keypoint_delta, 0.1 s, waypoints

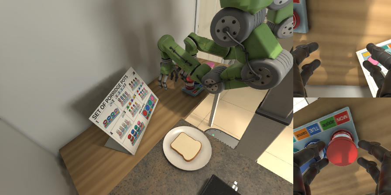R 201 572 764, 0 100 0, -93 0 -36, 56, tips 19 -37 146, 18 36 146, -18 37 146, -18 -35 146. L 50 533 696, 0 100 0, -72 0 -70, 84, tips 19 50 147, 18 -50 146, -18 -50 147, -18 49 147. Base. Camera 673, -12 67 74, 98 17 0

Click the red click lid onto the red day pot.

R500501501505501499496501497t500499500i500501500m500500501r500498500 L500500500505501503497500497t500500500i500500500m500500500r500500500 B500500500
